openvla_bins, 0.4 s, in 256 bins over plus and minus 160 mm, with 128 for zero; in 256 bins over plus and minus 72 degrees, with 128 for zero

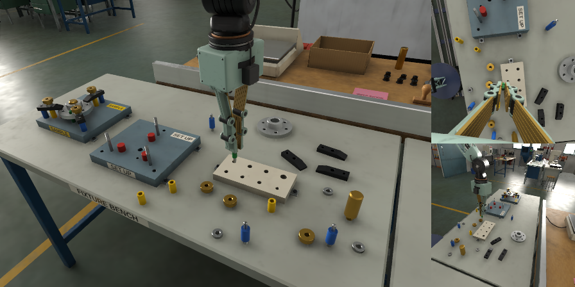R 46 -5 740, 6 82 58, 70 -45 56, 8. Base. Camera 579, -5 -81 -58

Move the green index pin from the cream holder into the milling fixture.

59 105 142 129 129 128 0 128 128 128
